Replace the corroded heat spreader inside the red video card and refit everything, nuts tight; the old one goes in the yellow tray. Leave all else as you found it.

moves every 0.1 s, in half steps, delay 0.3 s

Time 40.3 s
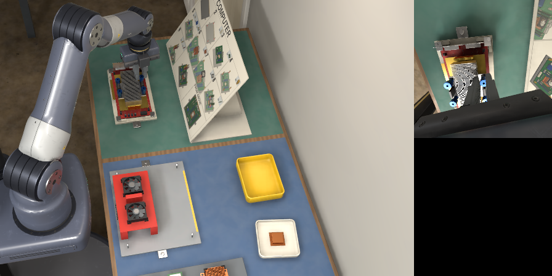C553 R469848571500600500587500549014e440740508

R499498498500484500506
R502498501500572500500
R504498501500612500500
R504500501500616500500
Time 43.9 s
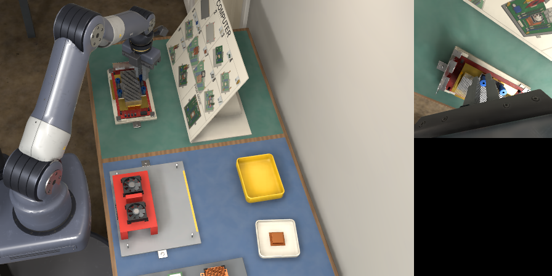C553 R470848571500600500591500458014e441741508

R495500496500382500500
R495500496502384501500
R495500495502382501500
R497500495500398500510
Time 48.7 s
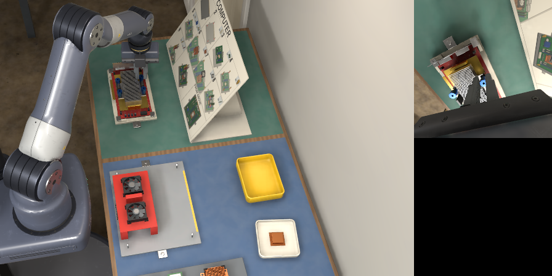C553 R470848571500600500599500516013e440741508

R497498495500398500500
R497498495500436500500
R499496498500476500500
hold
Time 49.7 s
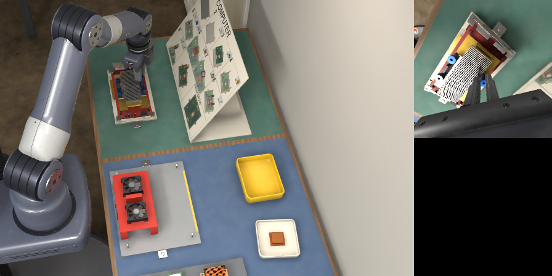C553 R469848570500600500537500593013e440740508

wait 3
R499496498
R501502498500508500510
R500502500500548500507
R502502501500588500500
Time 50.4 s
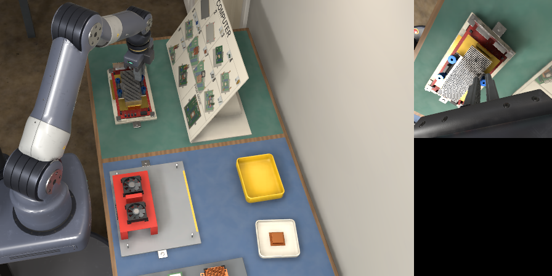C553 R469848570500600500538500593013e439740508

R502500501500606500500
R504500501500610500500
R504500501500612500500
R504500499500610500500
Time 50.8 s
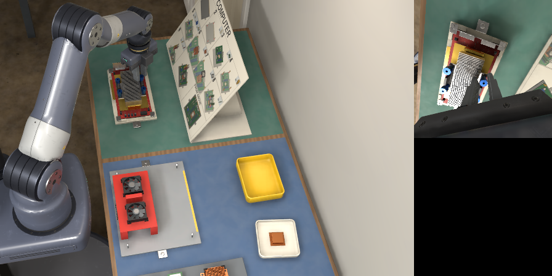C553 R469848571500600500574500567020e440740508

R503500497500610500500
R504498495500610500500
R504498495500610500500
R503498497500596500491
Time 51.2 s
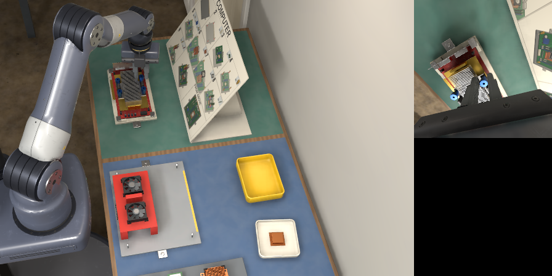C553 R470848571500600500600500490020e440741508

R501498498500518500500
R498498499500434500500
R496498501500398500495
R496498501500390500500
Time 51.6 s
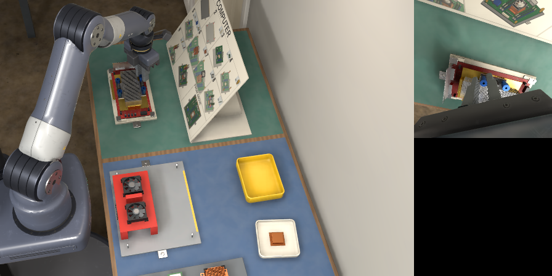C553 R471848571500600500570500428015e441741508

R494500498502390501500
R495500496502388501500
R495498496500390500500
R495498496500390500500
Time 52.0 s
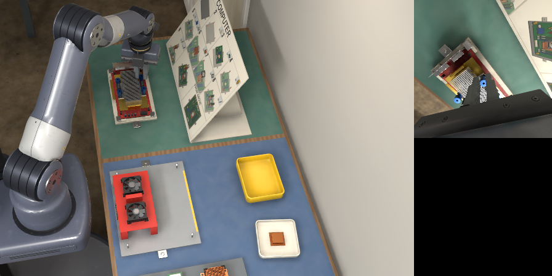C553 R470848571500600500600500495014e440741509

R497498495500390500500
R497498495500398500500
R497498495500436500500
R499496498
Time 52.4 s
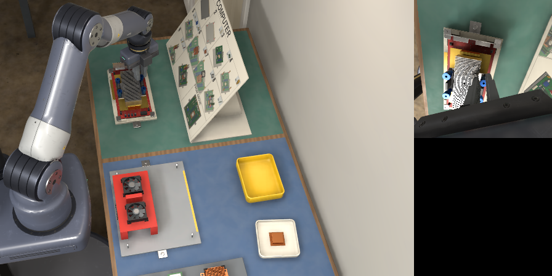C553 R469848571500600500570500571014e440740508

hold
R499494498
R499494498
R501492498
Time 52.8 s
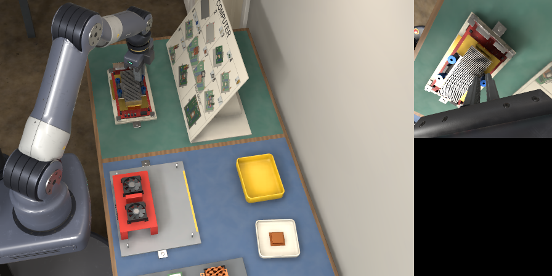C553 R469848570500600500538500593014e440740508

hold
hold
hold
R499488498
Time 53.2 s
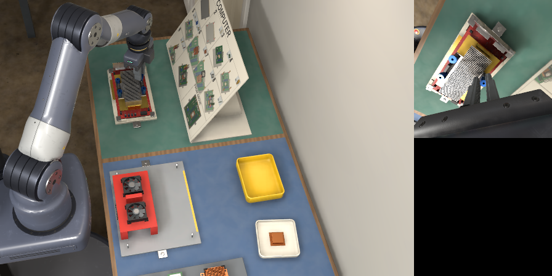C553 R469847570500600500538500592014e439740508

R500476494502502501500
R501470475502514501500
R505474450500528500500
R508482425500542500500
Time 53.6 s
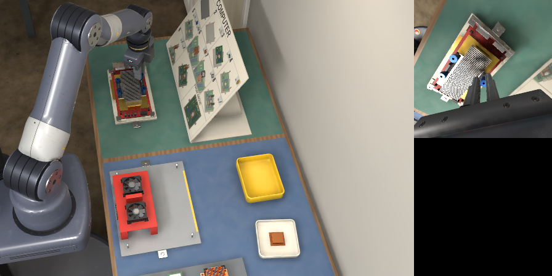C553 R469845570500600500538500592014e439739507

R510492409500552500500
R510498403498556499500
R509500405498556499500
R510500403498556499500
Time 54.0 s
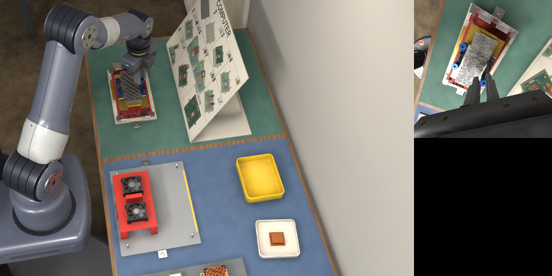C553 R470841558500600501560499580014e438733499

R510500403500556500500
R510508409500554500500
R509520422500546500500
R505544452498526499500
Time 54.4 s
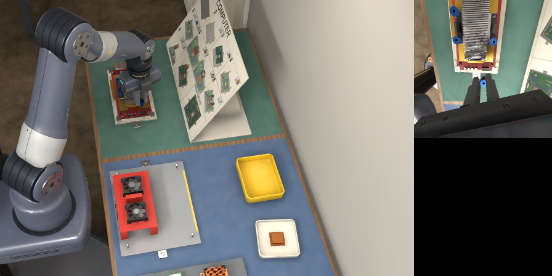C553 R472841537500600501588500547014e437725487

R501562482498510499500
R501556498
R500538500
R498522499
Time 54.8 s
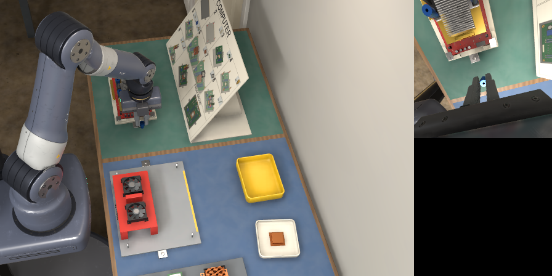C553 R473848523500600500598500521014e439723481

R499514498
R501508498
hold
hold
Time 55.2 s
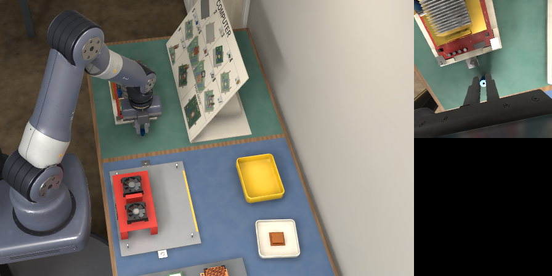C553 R473856523500600500598500521014e443727487

R501500498
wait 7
R501500498500500500510
R501500498500500500508
hold
hold
hold
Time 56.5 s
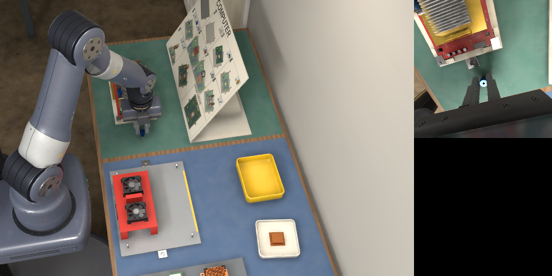C553 R473857523500600500598500521021e443728487

hold
R500488500
R501476498
R499456498
R498440499502502501500
R488440513500514500500
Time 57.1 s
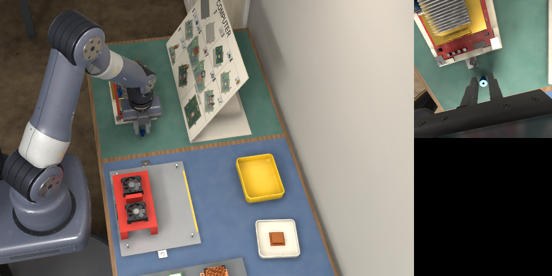C553 R473856523500600500598500521022e443727487

R478452529500528500500
R469474545500540500500
R463492552500550500500
R460500555500554500500
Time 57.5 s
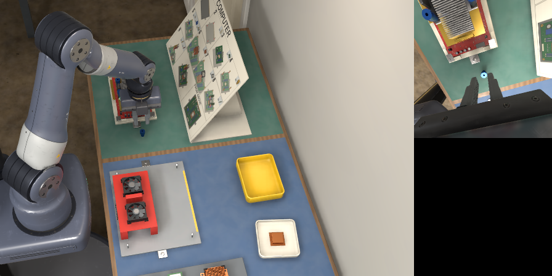C553 R472845525500600500599500516022e437723481

R460500555502554501500
R460498555502554501500
R460498555499552502500
R463500552500550500500
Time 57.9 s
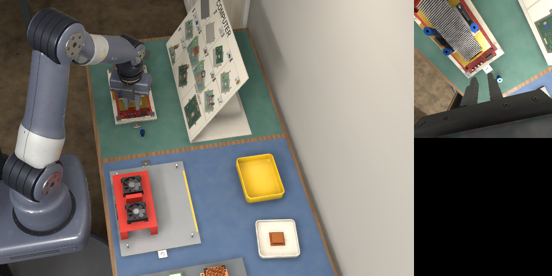C553 R465842536501600500598499481022e434723484

R466506547502546501500
R478518529502530501500
R491532512500514500500
R499530504502506501500
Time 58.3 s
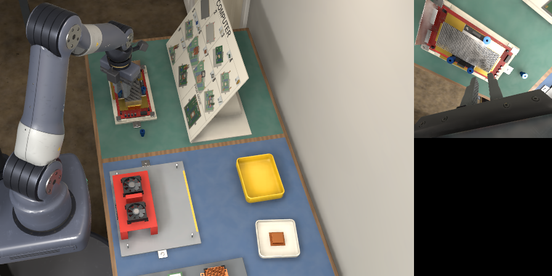C553 R456842548500600500583499445022e431726491

R500520500
hold
hold
hold
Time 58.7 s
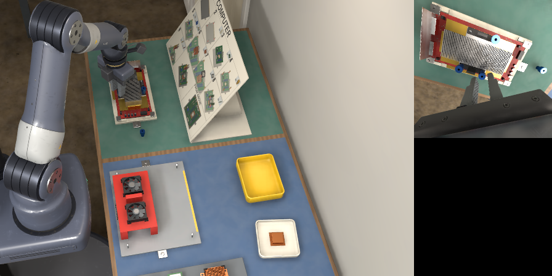C553 R453847553500600500574500433022e431729497

R501500496500454500478
R503500497500408500500
R505500497500392500500
R504500499500390500500
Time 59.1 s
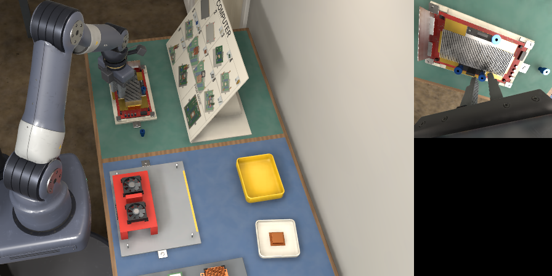C553 R453848553500600501574500433022e431729497

R504500499500392500500
R504500499500390500500
R504500499500390500500
R504500501500390500500
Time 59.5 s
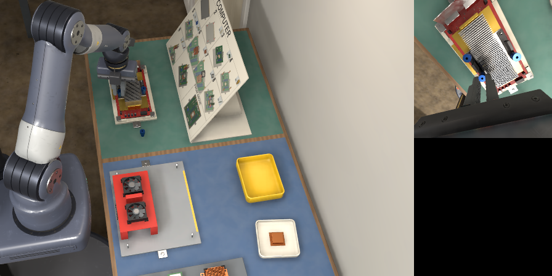C553 R454848553500600500600500501013e432730497

R502500501500390500500
R502500501500408500510
R501500498500488500507
R497500495500572500500
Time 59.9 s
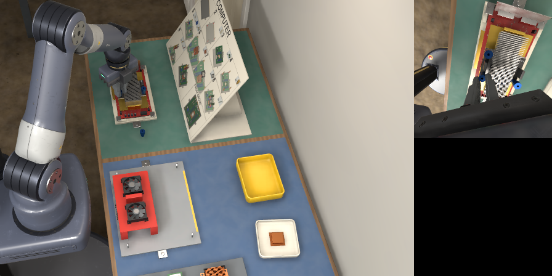C553 R455848553500600500566500575013e432730498

R495498495500610500500
R495498495500618500500
R497498497500618500500
R496498499500618500500
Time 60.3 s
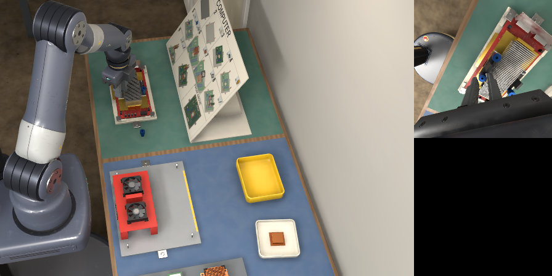C553 R455849553500600500548500588020e433730498

R494498498500618500500
R494498498500618500500
R496500499500618500500
R498500501500602500491
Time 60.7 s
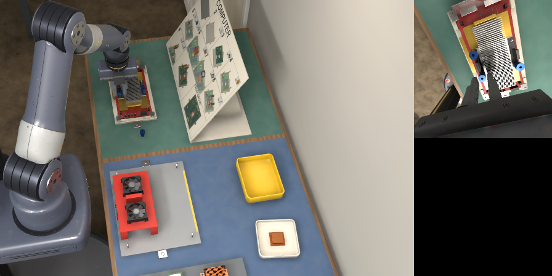C553 R454848553500600500600500507020e432730498

R498500499500520500500
R503498497500430500500
R504498495500390500500
R505498497500382500496
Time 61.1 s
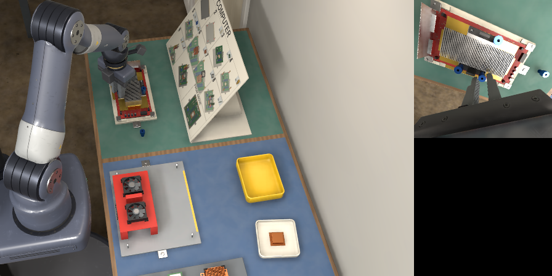C553 R453849553500600500571500430015e432730498

R505498497500382500505
R504498499500380500500
R504498499500380500500
R504498501500382500500
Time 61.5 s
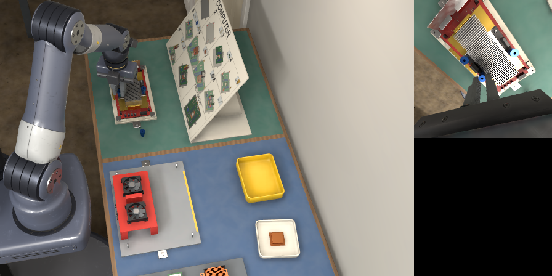C553 R454849553500600500598500479014e432730498

R501498502500382500500
R501498502500398500510
R501498498500480500506
R497498495500570500500
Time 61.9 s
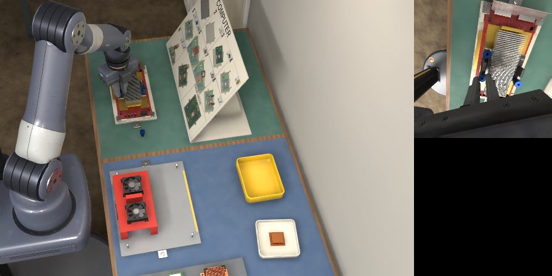C553 R455849553500600500569500572014e432730498

R495500495500612500500
R495500495500618500500
R497498495500618500500
R497498497502618501500
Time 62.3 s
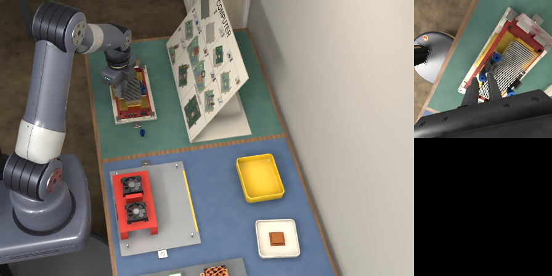C553 R455848553500600500548500588020e432730498

R494500498500618500500
R494500498500620500500
R496498501500618500500
R496498501500600500491
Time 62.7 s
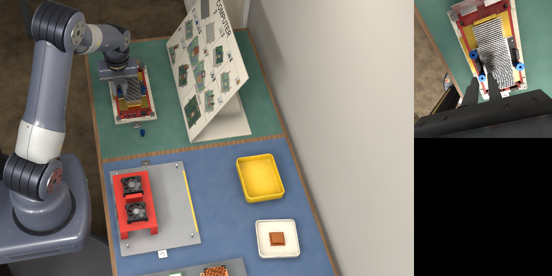C553 R454848553500600500600500507020e432730497

R499498498500518500500
R503498497500430500500
R505498497500390500500
R505498497500382500500
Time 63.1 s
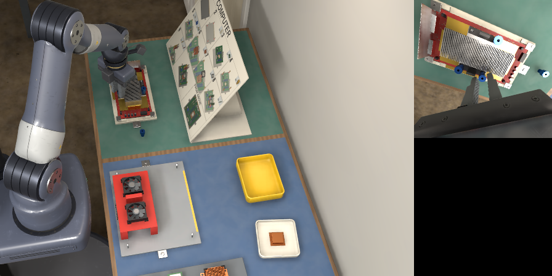C553 R453848553500600500571500430018e431730498

R504498499502380501497
R504498499502382501497
R504498501500382500497
R504498501500382500497
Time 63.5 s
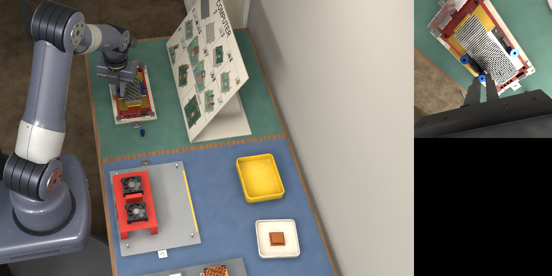C553 R454848553500600500600500490013e432730498

R501498502500382500497
R501498502500398500507
R498500499500478500500
R497500495502564501500
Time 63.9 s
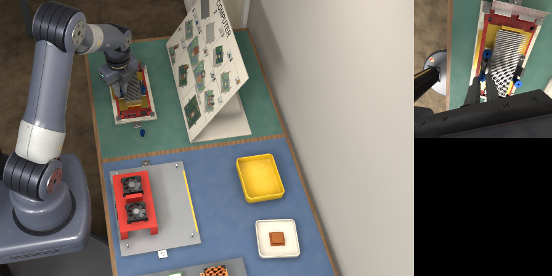C553 R455848553500600500570500572013e432730498

R498498493500604500500
R497498495500612500500
R495500496501612498500
R495498496500612500500
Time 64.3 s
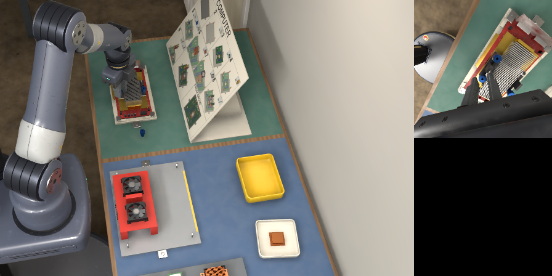C553 R455849553500600500555500583020e432730498

R497498497500612500500
R496500499500612500500
R496500501500612500500
R496498499500602500500
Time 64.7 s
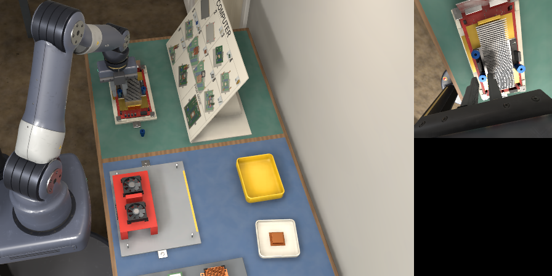C553 R454848553500600500599500514020e432730497

R498498499500564500500
hold
hold
hold
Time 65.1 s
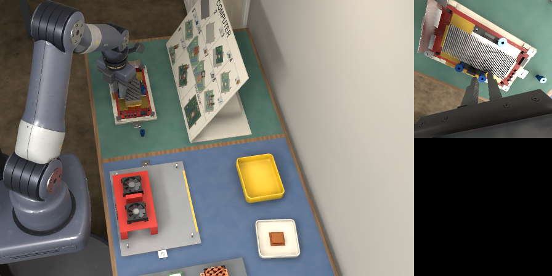C553 R453849553500600500577500437020e432730498

R501498496500454500491
R504498495500406500500
R504500495500388500500
R505500497500390500496
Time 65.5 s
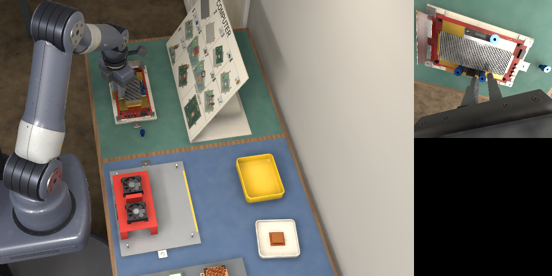C553 R453848553500600500571500429020e432730498

R504500499500390500500
R504500499500388500500
R504500499500388500500
R504500501500388500500
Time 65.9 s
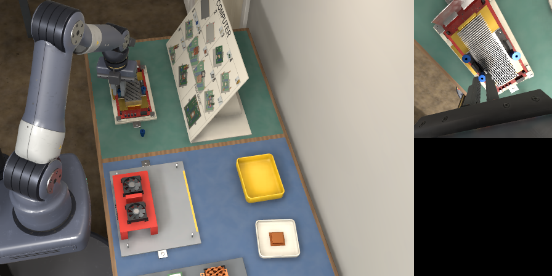C553 R454848553500600500600500498013e432730497

R502500501500388500500
R502500501500404500510
R499500498500486500507
R497500495500572500500
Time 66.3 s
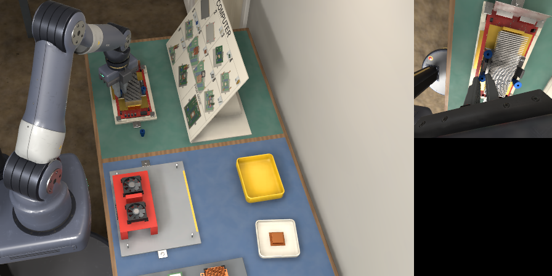C553 R455848553500600500568500574013e432730498

R497498495500610500500
R497498497500618500500
R497498497500618500500
R495498496500618500500
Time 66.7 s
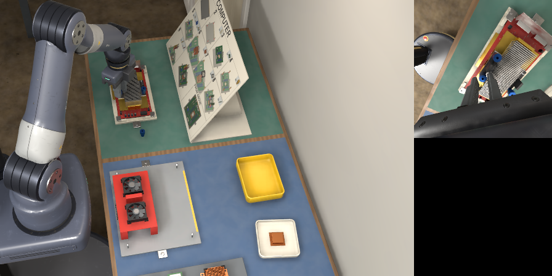C553 R455849553500600500557500582020e432730498

R494498498500618500500
R494498498500618500500
R496500499500618500500
R498500501500602500491
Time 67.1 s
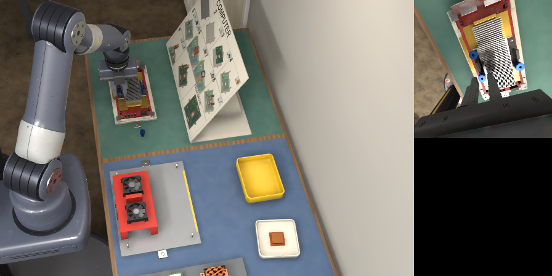C553 R454848553500600500600500507020e432730497

R500500500500518500500
R501498496500428500500
R504498495500390500495
R505498497500384500500
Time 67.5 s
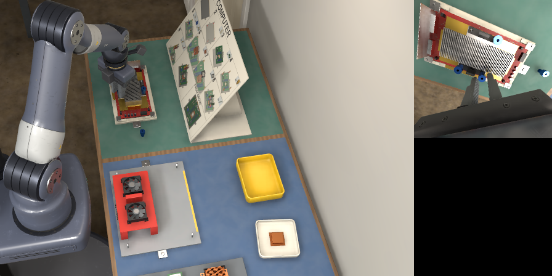C553 R453849553500600500571500429016e432730498

R505498497500380500500
R504498499502382501500
R504498499500382500500
R504498501500382500500
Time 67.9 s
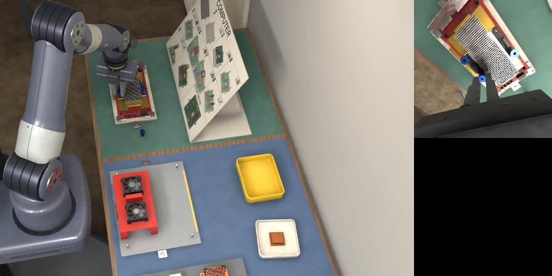C553 R454849553500600500600500490014e432730498

R504498501500380500500
R502498501500398500510
R501498498500482500506
R499498496500570500500
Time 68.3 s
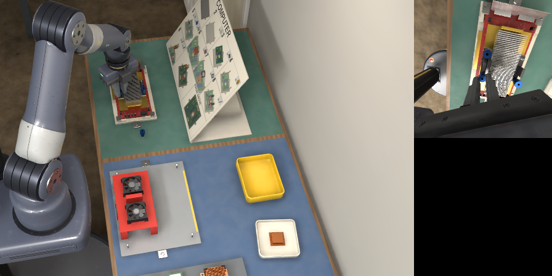C553 R455849553500600500570500572014e432730498

R497500495500610500500
R495500495500616500500
R495498496500618500500
R495498496500618500500
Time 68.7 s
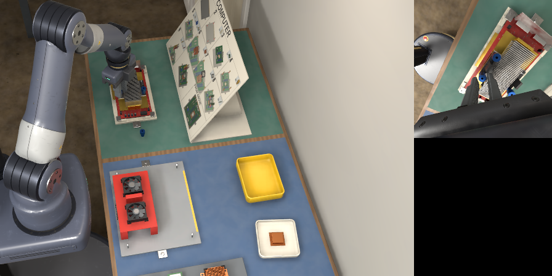C553 R455848553500600500557500582020e432730498

R494500498500618500500
R494500498500618500500
R496498501500618500500
R498498501500602500491
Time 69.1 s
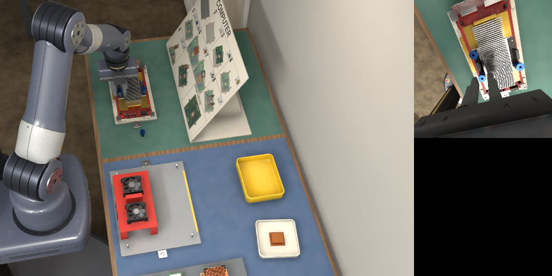C553 R454848553500600500600500507020e432730497

R499498498500520500500
R501500496500430500500
R504500495500390500500
R505500495500382500497
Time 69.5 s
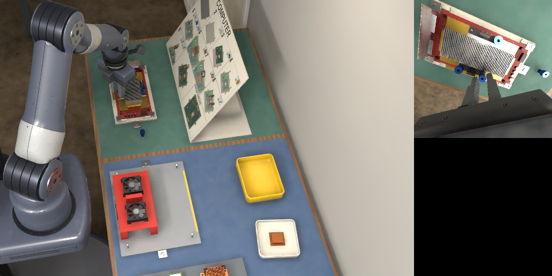C553 R453848553500600500571500430014e432730498

R505500497500380500497
R504500499500380500497
R504500499500382500497
R504500501500382500497
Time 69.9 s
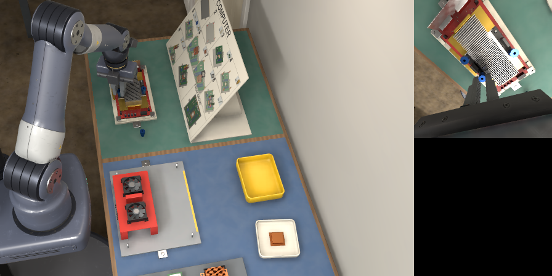C553 R454848553500600500599500490013e432730497

R502500501500382500500
R502500501500398500507
R501500498500480500500
R499500496500564500500
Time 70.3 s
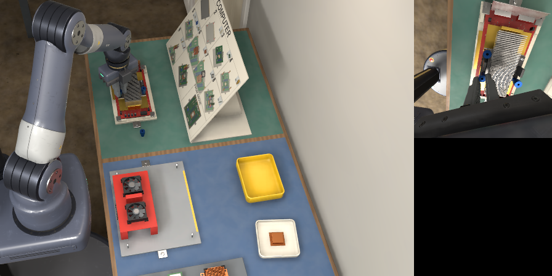C553 R455848553500600500569500572013e432730498

R497498495500604500500
R495498495500612500500
R495498496501612498500
R497498497501612498500
